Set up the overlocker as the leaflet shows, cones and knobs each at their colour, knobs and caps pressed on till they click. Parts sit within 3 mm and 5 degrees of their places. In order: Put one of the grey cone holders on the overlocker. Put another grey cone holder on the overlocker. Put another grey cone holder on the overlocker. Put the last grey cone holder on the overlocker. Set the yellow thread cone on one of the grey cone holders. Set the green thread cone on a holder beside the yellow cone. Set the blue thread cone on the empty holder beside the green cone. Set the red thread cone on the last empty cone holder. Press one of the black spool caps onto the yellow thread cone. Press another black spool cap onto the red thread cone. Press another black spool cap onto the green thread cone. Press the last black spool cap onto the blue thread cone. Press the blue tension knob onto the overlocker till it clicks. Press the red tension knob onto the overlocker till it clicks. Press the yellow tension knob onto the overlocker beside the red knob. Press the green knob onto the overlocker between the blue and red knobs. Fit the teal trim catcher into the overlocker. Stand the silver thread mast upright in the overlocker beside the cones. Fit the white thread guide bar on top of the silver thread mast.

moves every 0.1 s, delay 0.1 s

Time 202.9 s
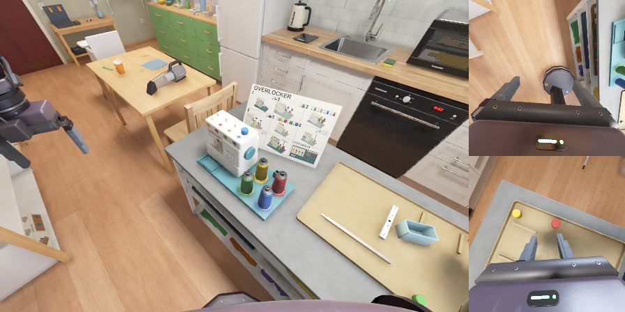C549 R685654287544589484466500406040e626549243 L390584327500600496592501538110e388500254 E494548

R520526478500509499500
R509522490500504499500
R501514497
R499505498
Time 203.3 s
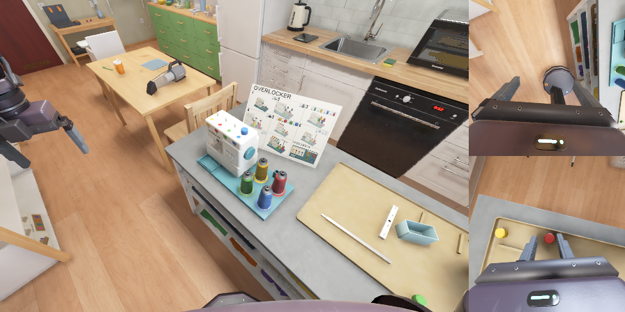C549 R692665279542588479456500410040e625554251 L390584327500600496592501538110e387500254 E494548

R499500498500500500500
hold
hold
R498503499
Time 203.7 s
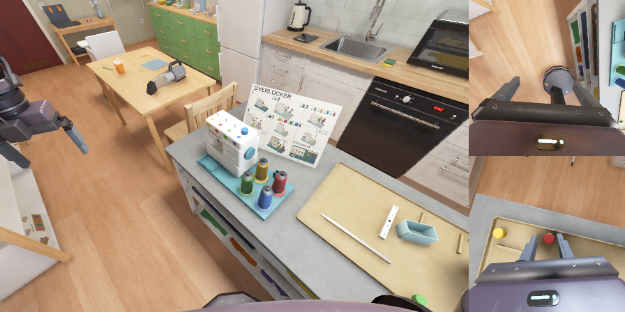C549 R693665279542588479456500410040e625555252 L390584327500600496592501538110e388500254 E494548

R497510497
R498516497
R498520497
R498518498
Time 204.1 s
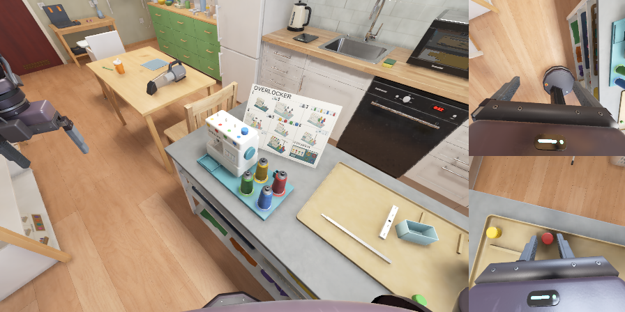C549 R692671279542588479456500410040e625557255 L390584327500600496592501538110e388500254 E494548

R499513499
R499507499
hold
R499499499
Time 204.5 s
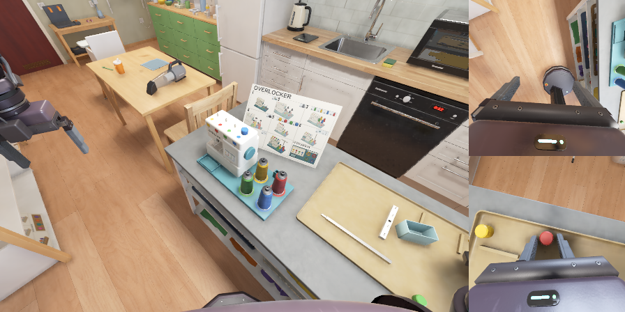C549 R692677278542588479456500410040e623561259 L390584327500600496592501538110e387500254 E494548

R499499500500501500460
hold
hold
hold
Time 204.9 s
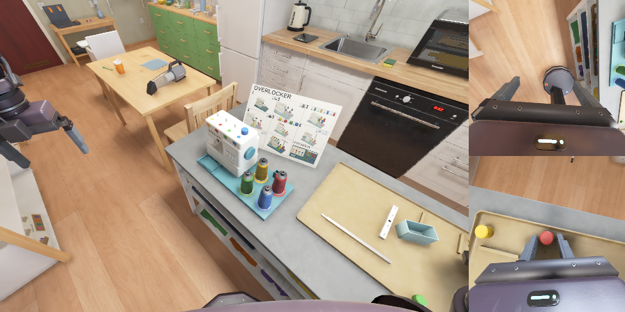C549 R692677278542588478455500411039e623561259 L390584327500600496592501538110e388500254 E494548

hold
hold
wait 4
R498498499
hold
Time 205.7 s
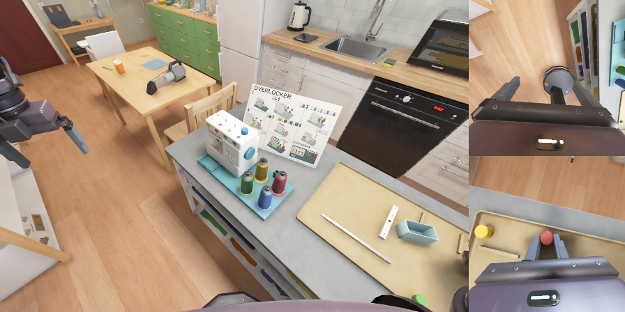C549 R692677278542588478455499411026e623561259 L390584327500600496592501538110e388500254 E494548

hold
hold
R498487500501499500500
R495475502501498500500
R489465509500495500500
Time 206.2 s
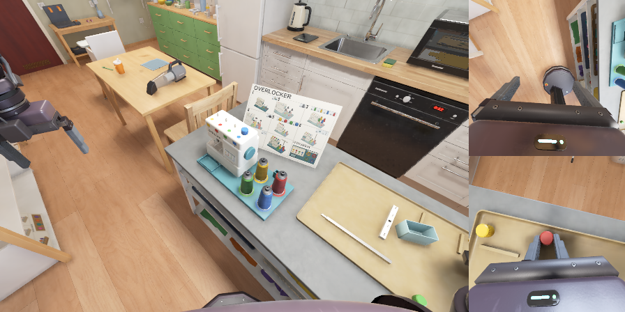C549 R691675278542588479456500410026e624559257 L390584326500600496592501538110e387500254 E494548

R481461518500491500500
R473466526500487500500
R467473532500485499500
R464478536500483499500
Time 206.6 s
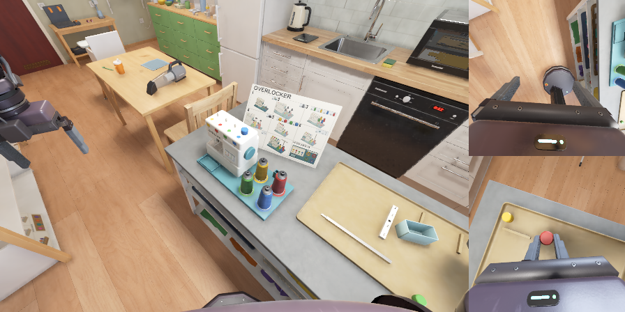C549 R684659286544588485468500405026e626550246 L390584327500600496592501538110e388500255 E494548

R464481537500482500500
R463482536500483500500
R462482535500483500500
R461481534500482500500
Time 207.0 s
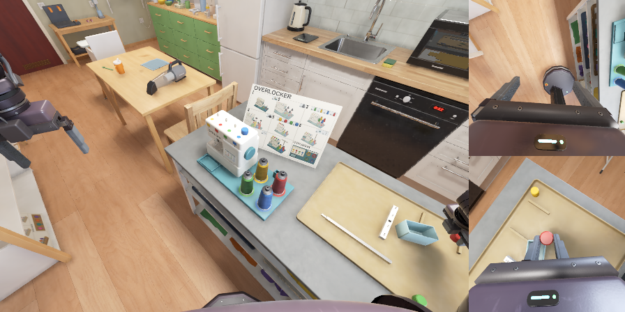C549 R668651303547588497494500400026e626548242 L390584327500600496592501538110e388500254 E494548

R460481532500482500500
R458481531500482500500
R457481529500482500500
R456481527500483500500
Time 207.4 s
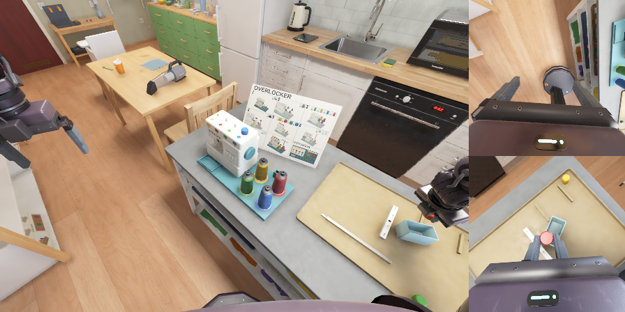C549 R650643318546588510521500402026e626548244 L390584327500600496592501538110e388500254 E494548

R455481526500482500500
R454481525500482500500
R454481523500482500500
R453481522500482500500
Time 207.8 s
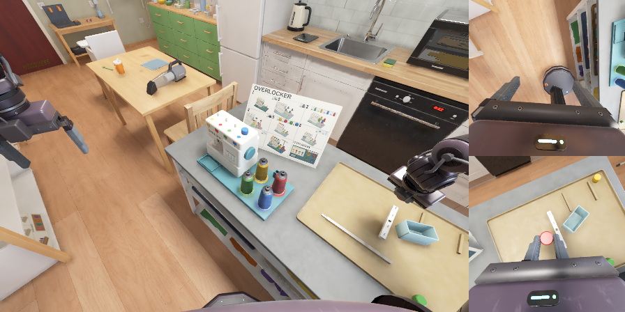C549 R631634330542588522547500412026e626550248 L390584326500600496592501538110e388500254 E494548

R452481521500482501500
R452481519500482500500
R452482518500483500500
R451481517500483500500e494502526 Le501500502
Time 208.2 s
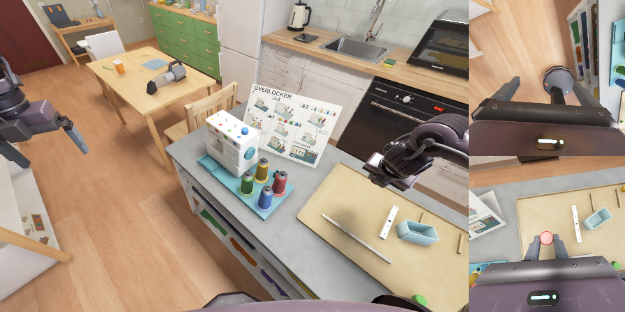C549 R610626340534588533570500429026e625552256 L390584326500600496592501538110e388500254 E494548

R450481516500482500500
R450481515500482500500
R449482513500483500500
R449481512500483500500e488494530 Le501500502
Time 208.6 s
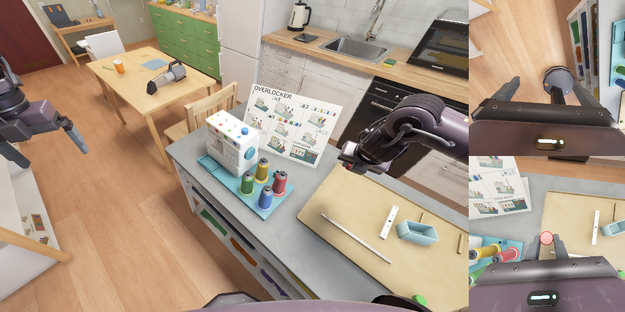C549 R588618348524588541587500450026e622553267 L390584326500600496592501538110e388500254 E494548

R449482512500482500500e485489530
R450482511500483501500e484488529
R453484509500484501500e483485527
R463486506500487500500e486484520
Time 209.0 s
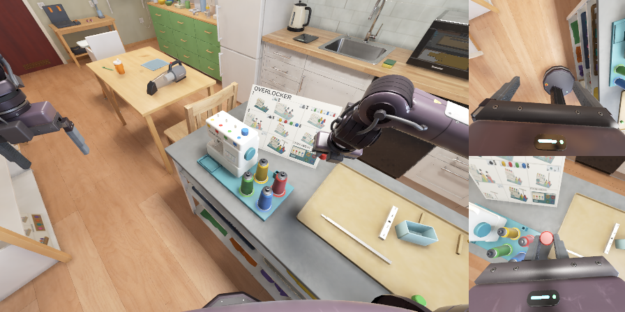C549 R565611354512588545597500475026e616549280 L391584326500600496592501538110e388500254 E494548

R475490504500491500500e490486513
R488495501
hold
hold
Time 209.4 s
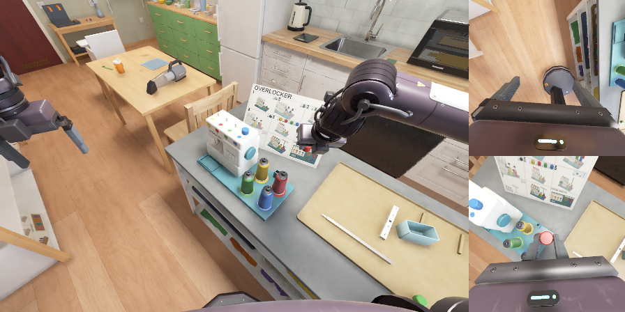C549 R554606356506588547599499489026e612543286 L391584326500600496592501538110e388500253 E494548

R501499499
hold
hold
hold
R501500499
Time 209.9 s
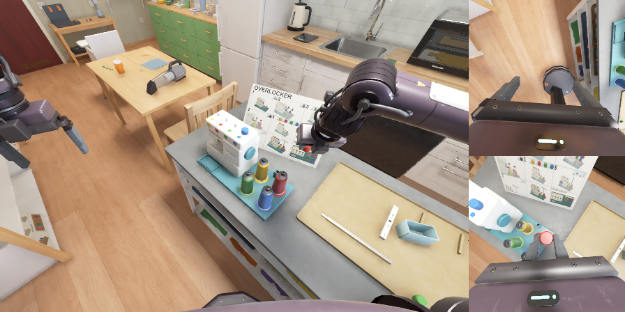C549 R553606356506588547599500489026e612543286 L391584326500600496592501538110e388500254 E494548

hold
hold
hold
B503502500
B511506499
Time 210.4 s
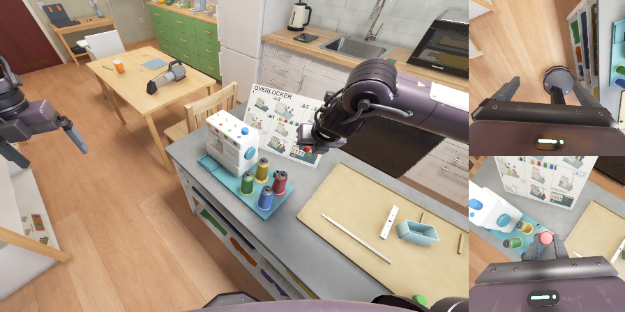C549 R554606356506588547599500489026e612543285 L390584326500600496592501538110e388500254 E494548

B521513499
B530519498
B537523498
B541524498
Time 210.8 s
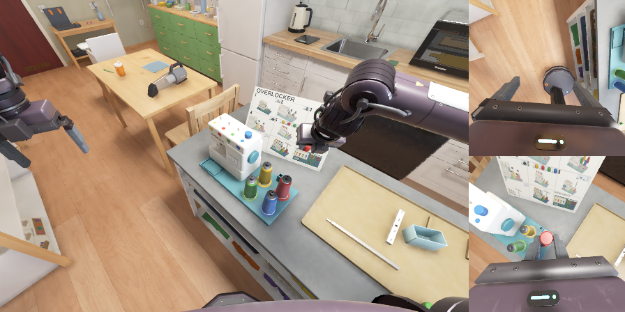C548 R553606357505588547599500489026e610543288 L390583327500600496592501538110e387500256 E494548

B540523498
B534521498
B526516498
B516510499
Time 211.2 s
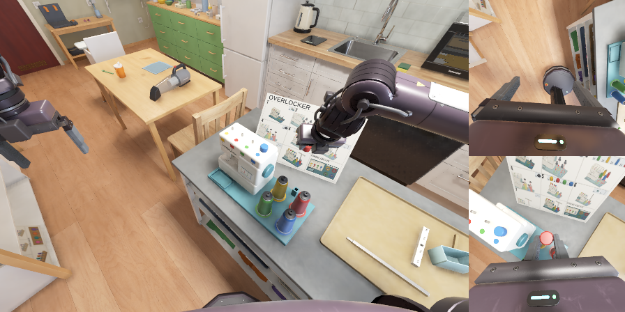C549 R554607355506589546599499489026e613543284 L391584326501600495592501538110e389500252 E494548

hold
hold
hold
hold
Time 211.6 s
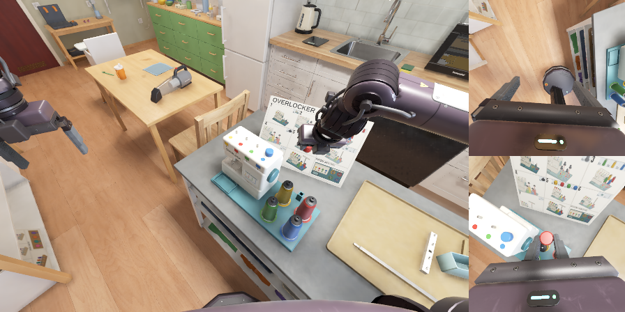C549 R554606355506588547599500489026e613543284 L391583325501600496592501538110e388500252 E494548

hold
hold
hold
hold
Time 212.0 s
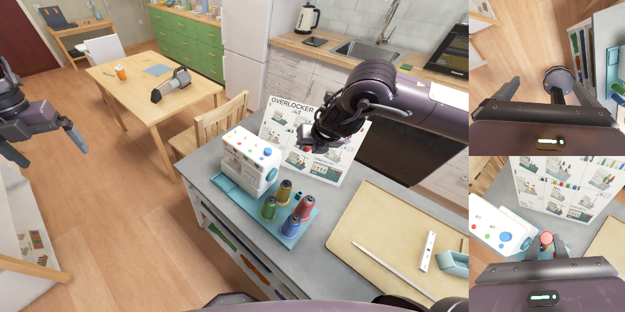C549 R554606356506588546599500489026e612543286 L390584326500600496592501538110e388500254 E494548

hold
hold
E497501
E479505
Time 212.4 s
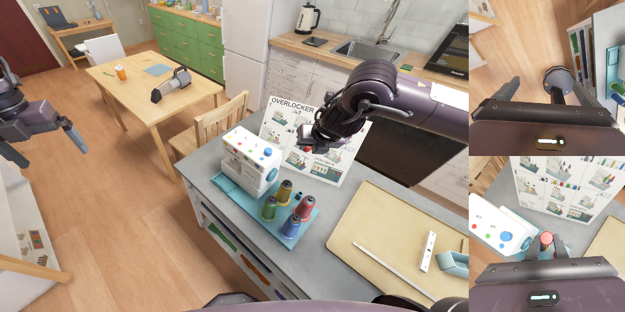C549 R554606356506588547599500489026e612543286 L391583326500600496592501538110e388500254 E494548

E449512
E416519
E393524
E388526
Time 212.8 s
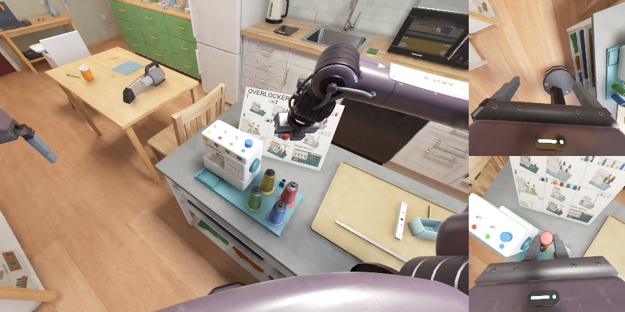C551 R531606365497588547600500507026e601542306 L376583307501600496584501554110e386499235 E484551

E401523
E431516
hold
hold
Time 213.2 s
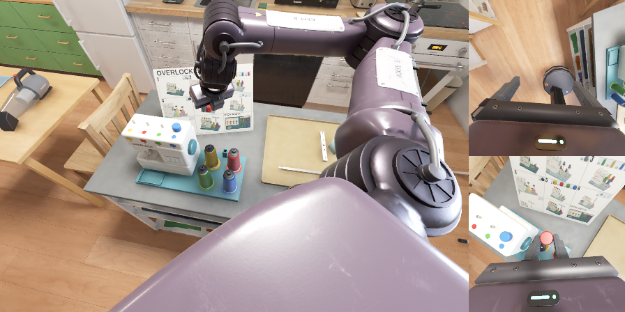C557 R471604369477588541587500548026e560541346 L356581250503600497553501585110e396498190 E459557

hold
hold
hold
hold
R499500500
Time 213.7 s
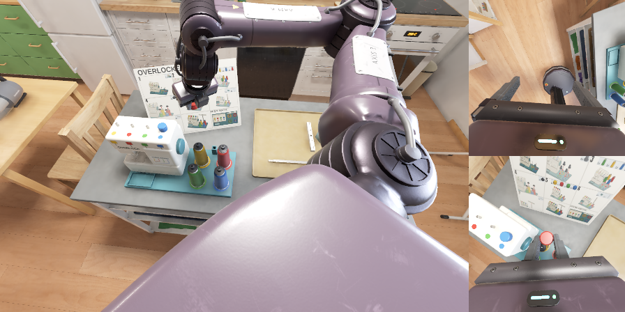C557 R464604368475588540585500553026e554541349 L355581243503600497549501587110e399498185 E456557

R492500503500497500500e494495501
R483500506500494500500e488492502
R471500510500490500500e480495504
R461502511500487500500e473498505
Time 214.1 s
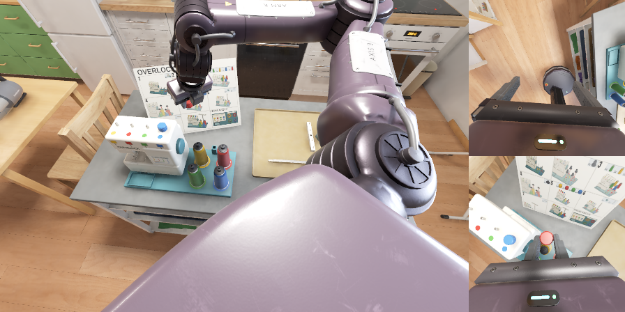C557 R458604370473588538581500559026e551539349 L355581243503600497549501587110e399498185 E456557

R455503510500485500500
R453501507501484501500
R453501499501484501500
R455501491500483501500
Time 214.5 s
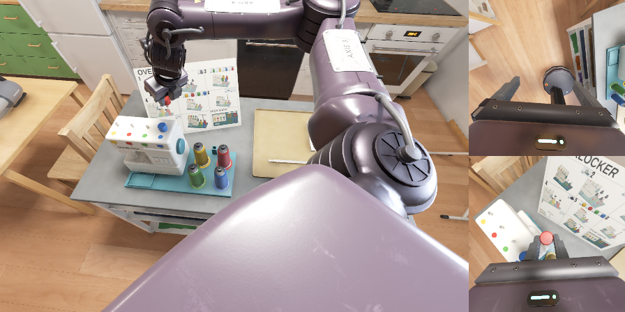C558 R438605374465589531566499576026e538538351 L355581243503600497549501587110e399498184 E456557

R458501480500483501500
R462502471500485501500
R468505470500487501500
R474507473500489500500
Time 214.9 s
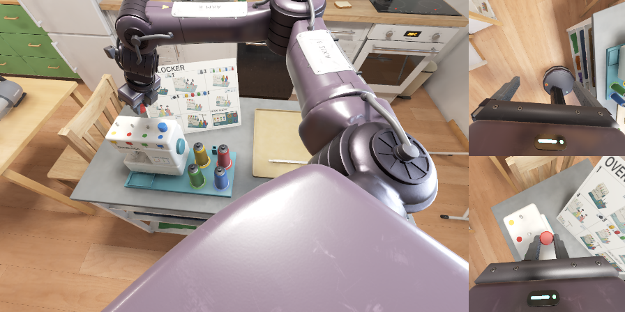C558 R420607365458588521545500589026e524539351 L355581243503600497549501587110e399498184 E456557

R483510481500492500500
R491511488500495501500
R498507495
hold
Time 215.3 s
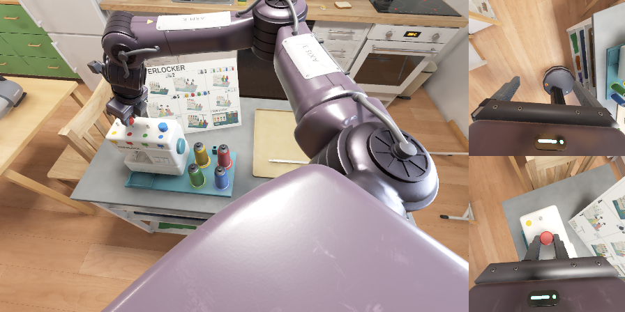C557 R413611358456588517536500593026e517541350 L355581243503600497549501587110e399498184 E456557

hold
hold
hold
R501501501
R502503501
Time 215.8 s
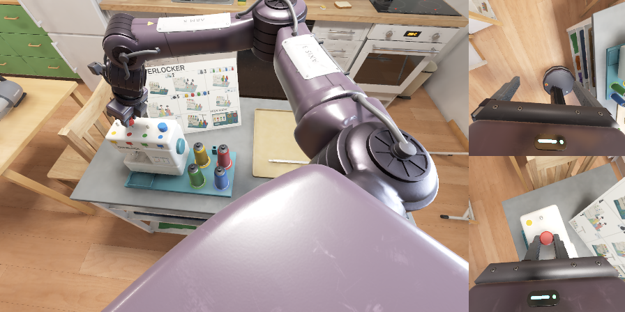C557 R413611358456588517536500593026e517541350 L355581243503600497549501587110e399498184 E456557

R502503501
R502503501
R502503500
R501503499
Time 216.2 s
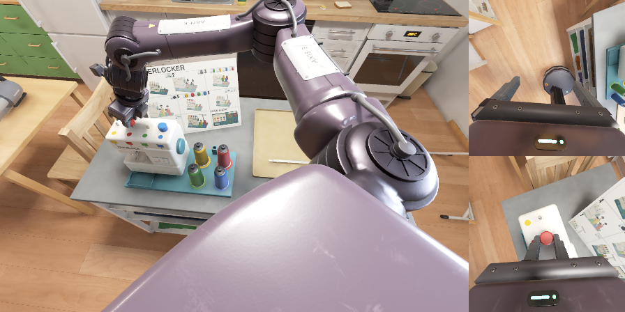C558 R413613358456588517536500593026e517542350 L355581243503600497549501587110e399498184 E456557

R501503499
R502504500
hold
hold
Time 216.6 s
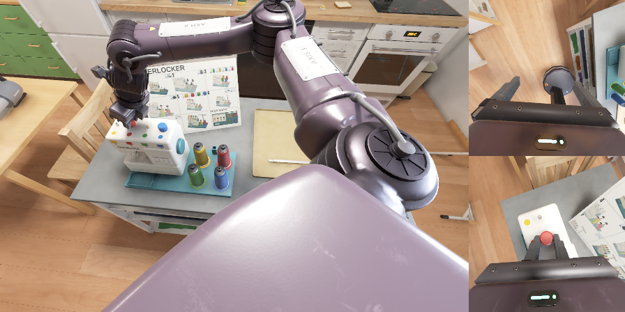C557 R413614359456588517536500593026e517542350 L355581243503600497549501587110e399498185 E456557

hold
hold
hold
R501499499
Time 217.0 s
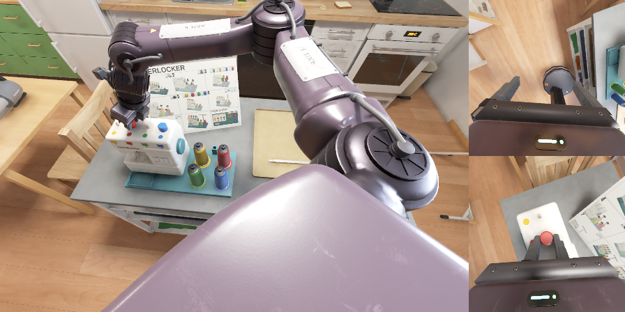C558 R413615358456588517536500593026e517543350 L355581243503600497549501587110e399498184 E456557

R501501500
R501505500
R501508500
R501509500
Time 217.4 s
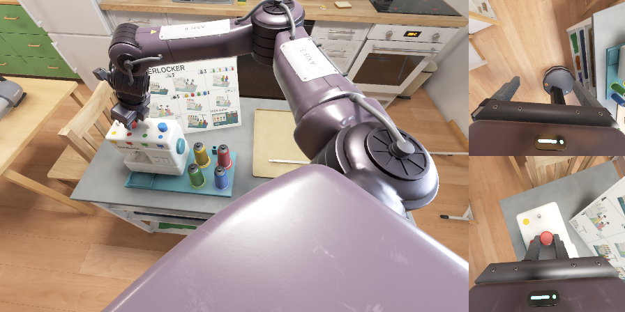C557 R413616358456588517536500593026e517543350 L355581243503600497549501587110e399498184 E456557

R502510500
hold
R502506500
R502499500
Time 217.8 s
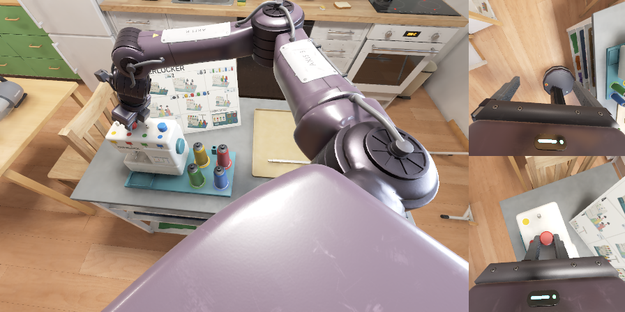C557 R412617359454587518536500593026e517544351 L355581243503600497549501587110e398498186 E456557

R501495500
hold
hold
hold
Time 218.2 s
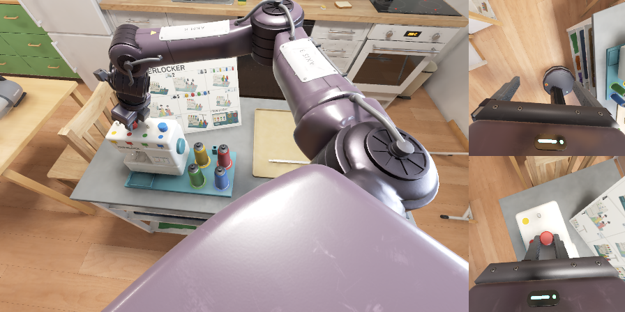C558 R413616358457589516536500593026e517543350 L355581243503600497549501587110e399498184 E456557

R501494500
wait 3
R502499499500500500500
hold
hold
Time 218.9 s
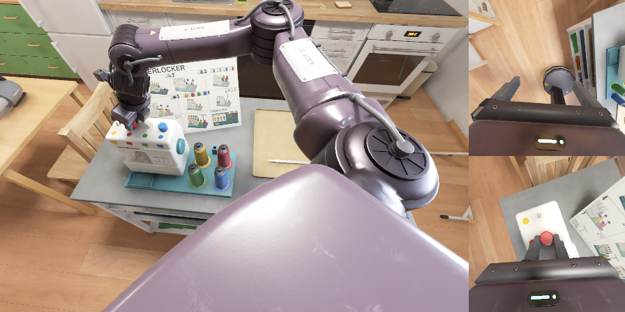C558 R413617358457589516536500593026e517543350 L356581243503600497549501587110e399498184 E456557

hold
R501499500
hold
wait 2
R501499500500500500513
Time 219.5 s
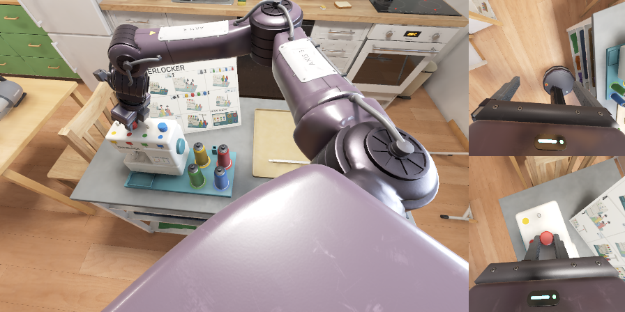C557 R413617358457589516535500594026e516543350 L355581243503600497549501587110e399498184 E456557

hold
hold
hold
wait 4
R502497499
